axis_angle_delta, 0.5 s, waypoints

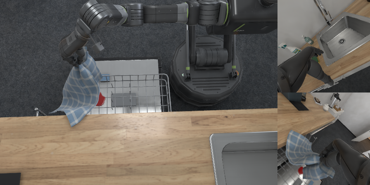R 355 -764 1008, 8 0 -100, 29 -96 2, 0, tips 15 38 124, 22 50 126, 2 50 126, -12 56 120, -28 48 110. L 555 137 1106, 0 0 -100, -100 0 0, 96, tips 15 12 123, 21 -106 124, 4 -106 125, -13 -107 122, -28 -104 102. Camera 776 -564 1812, -34 3 -94, 4 100 2

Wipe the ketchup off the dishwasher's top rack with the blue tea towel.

right position: -2.3 1.6 -3.5; rotation: -0.01 0.88 0.48 5.4; thumb: 0.4 3.6 -1.8; index: -0.3 -2.2 -1.1; middle: 0.3 -1.0 -0.6; ring: 0.1 -0.1 0.0; little: 0.0 0.0 0.0
left position: 0.0 0.0 0.0
